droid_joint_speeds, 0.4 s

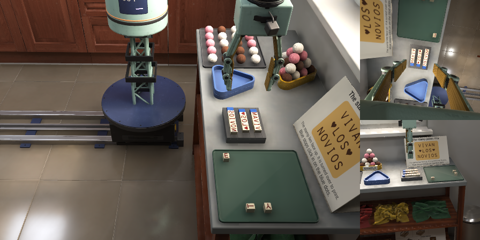R joints -27 50 90 0 41 27, 801 392 176, 0 0 -100, 0 -100 0, 98. Torso joints 231. Base. Camera 1583 189 751, -73 1 -68, 0 100 1

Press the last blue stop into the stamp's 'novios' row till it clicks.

[0.00, 0.00, -0.06, 0.00, 0.05, 0.00, 0.43, 0.000, 0.000, 0.000, 0.000]
